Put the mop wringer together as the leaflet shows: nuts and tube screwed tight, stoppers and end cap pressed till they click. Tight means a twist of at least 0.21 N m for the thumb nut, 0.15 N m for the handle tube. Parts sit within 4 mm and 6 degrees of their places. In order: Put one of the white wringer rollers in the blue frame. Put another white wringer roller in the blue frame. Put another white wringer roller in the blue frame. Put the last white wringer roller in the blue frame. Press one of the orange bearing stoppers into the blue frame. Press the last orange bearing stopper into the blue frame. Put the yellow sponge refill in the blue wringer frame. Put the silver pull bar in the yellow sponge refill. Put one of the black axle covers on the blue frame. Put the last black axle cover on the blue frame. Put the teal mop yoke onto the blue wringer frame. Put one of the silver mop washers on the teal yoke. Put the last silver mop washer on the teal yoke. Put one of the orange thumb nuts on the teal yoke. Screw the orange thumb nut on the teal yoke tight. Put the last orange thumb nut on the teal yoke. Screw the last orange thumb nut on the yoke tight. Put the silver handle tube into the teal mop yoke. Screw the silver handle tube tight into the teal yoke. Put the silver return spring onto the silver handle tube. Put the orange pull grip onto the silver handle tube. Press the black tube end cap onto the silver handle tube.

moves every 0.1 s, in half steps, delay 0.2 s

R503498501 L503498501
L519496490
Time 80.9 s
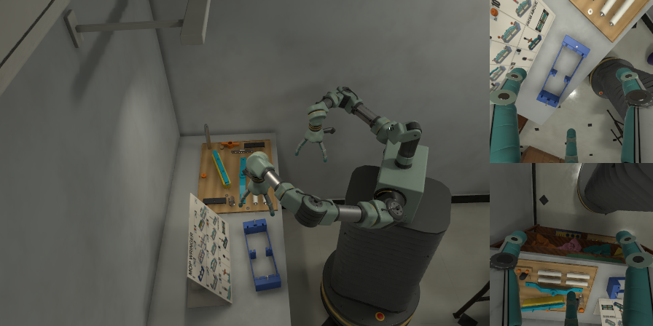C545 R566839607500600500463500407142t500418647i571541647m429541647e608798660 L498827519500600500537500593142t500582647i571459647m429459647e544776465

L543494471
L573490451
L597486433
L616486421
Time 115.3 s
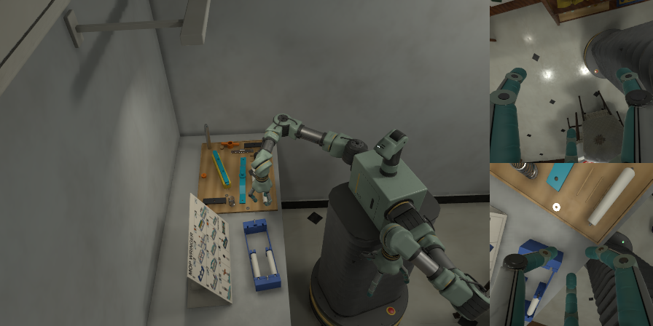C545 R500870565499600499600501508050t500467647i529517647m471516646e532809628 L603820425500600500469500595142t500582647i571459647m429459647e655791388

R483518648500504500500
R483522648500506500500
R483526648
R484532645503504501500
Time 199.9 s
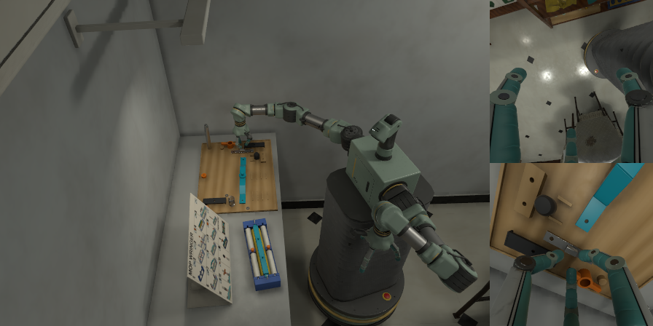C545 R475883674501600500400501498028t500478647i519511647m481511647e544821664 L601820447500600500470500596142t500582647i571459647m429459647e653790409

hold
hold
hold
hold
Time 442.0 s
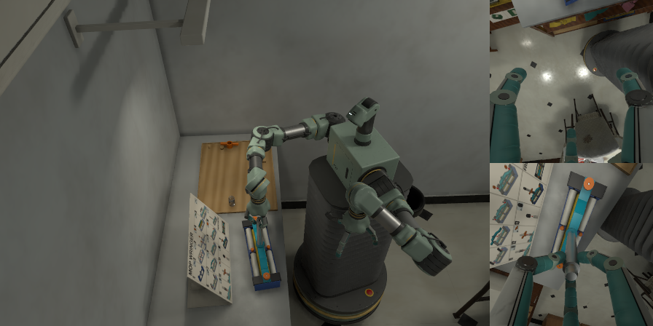C545 R497836500499600501597501474020t500482646i515510646m484508646e503782570 L579801452500600500470500595142t500582647i571459647m429459647e631772416

R503498505498654501500
R502498503500652500500i492494496m510496496
R502498503500652500500e502534489
R504498502498652501500
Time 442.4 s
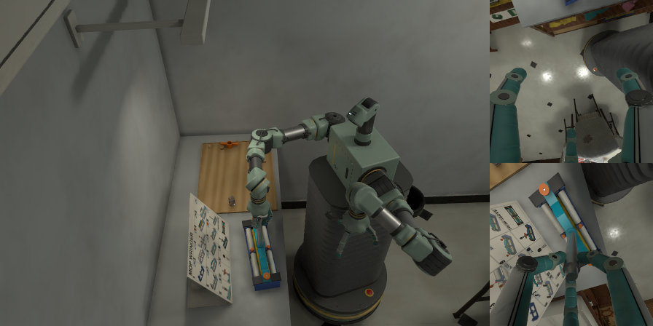C545 R497836500499600500540501408020t500482646i515510646m484508646e503786570 L579801453500600500470500595142t500582647i571459647m429459647e631772416

R505498504498644501500
R505498504498602501500
R502498503500556500500
R502498503
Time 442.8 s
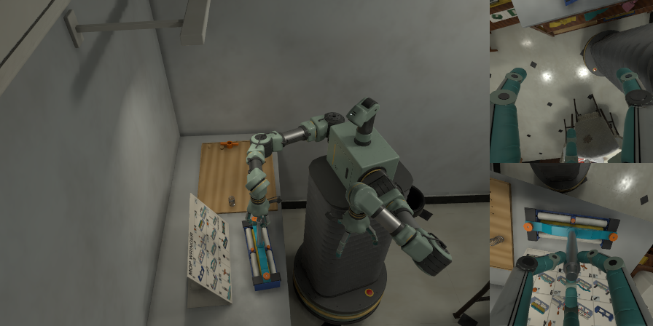C545 R497836500499600500465500406020t500482646i516510646m484509646e503791569 L579801453500600500470500595142t500582647i571459647m429459647e631772416

hold
hold
Ri490495495m509494495
R502496503500496500500t500503499i495497498m505497498
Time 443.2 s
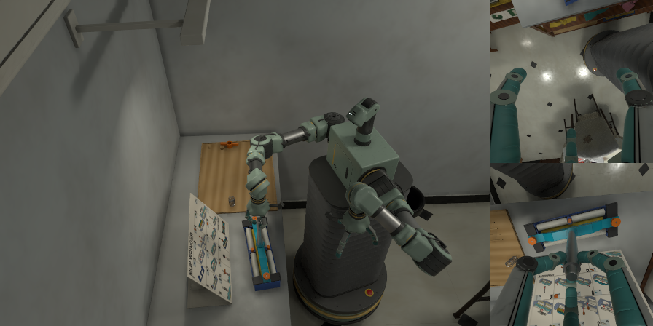C545 R497836500499600501444500417020t500482645i516510646m484509646e503792568 L579801453500600500470500595142t500582647i571459647m429459647e631772416

R502496503500488500500t500499500i500499500m501500500
R502496503500464500500t500498500i501500500m499501500
R504496502500428500500t500497500i503501500m498502500
R502496503500394500500t500497500i504502500m497502500
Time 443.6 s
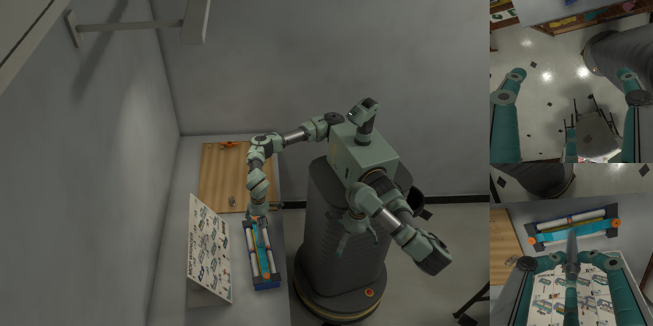C545 R497836500499600501447500415022t500481646i516511646m483509646e503791568 L579801453500600500470500595142t500582647i571459647m429459647e631772416

R502496503500370500500t500494500i506503500m495504500
R502496503500360500500t500494500m495503500
R502496503502354499500
R502498503502352499500e504480495
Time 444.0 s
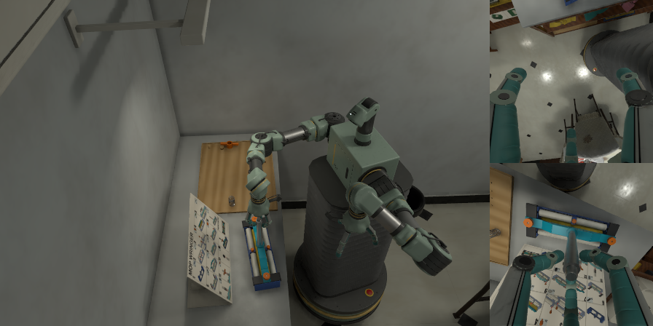C545 R497836500499600501505501400033t500476646i521513646m479512646e503787569 L579801453500600500470500595142t500582647i571459647m429459647e631772416

R499498503502352499500t500499500
R501498502499352498500t500499501
R502496503499352498500
R502496503500352500500
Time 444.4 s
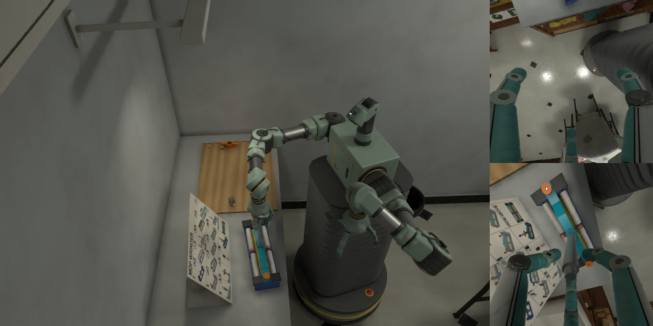C545 R497836500499600501572501431038t500473646i523514646m476513646e503784569 L579801453500600500470500595142t500582647i571459647m429459647e631772416

R502496503500350500500
R502496503500350500500i501500500
R502498503502352499500
R502498503502352499500
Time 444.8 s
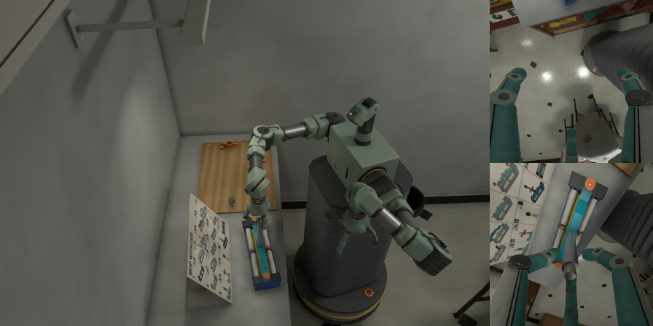C545 R497836500499600500599501510039t500472647i523514646m476513646e504780570 L579801453500600500470500595142t500582647i571459647m429459647e631772416

R502498503500352500500e504490492
R502498503500352500500
R501498504500352500500
R501496504500350500500
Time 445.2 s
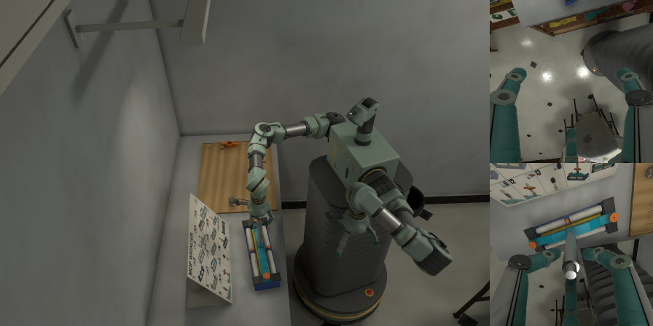C545 R497836500500600501556500583039t500472647i524514646m476513646e505776570 L579801453500600500470500595142t500582647i571459647m429459647e631772416

R502496503500350500500
R502496503500350500500
R502496503502352499500
R501498502502352499500t500509500i494496500m507496500
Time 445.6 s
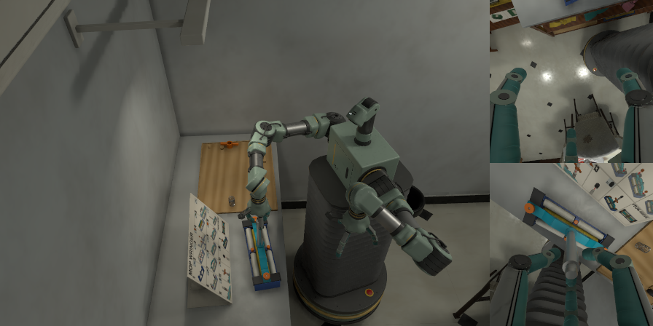C545 R497836500499600500463499593039t500472647i524514646m476513646e505773570 L579801453500600500470500595142t500582647i571459647m429459647e631772416

R501498502502352499500t500512500i490494500m510495500
R502498503500378500500t500505500i493496500m507497500
R502496503500424500500t500504498i495497498m505497498
R502498503500466500500t500507497i493495496m508495496
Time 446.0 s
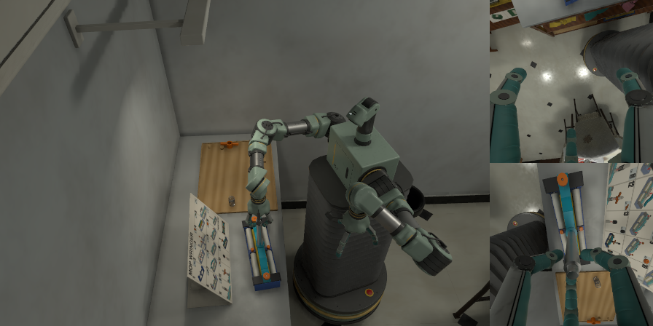C545 R497836500499600501409499542027t500480647i520511646m481511647e506771569 L579801453500600500470500595142t500582647i571459647m429459647e631772416

R502498503t500508497i492494496m509495496
Rt500505498i494495497m507497497
R502496503i494495497
R502496503500508500500t500505498i493495497e498512497
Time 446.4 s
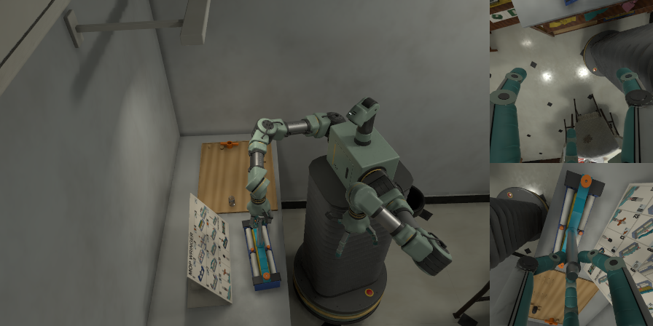C545 R497836500499600501400499509021t500483646i516511646m484508646e507771569 L579801453500600500470500595142t500582647i571459647m429459647e631772416

R502496503500548500500m507497497
R502498503498594501500
R502498503498628501500i492495496
R502498503498642501500
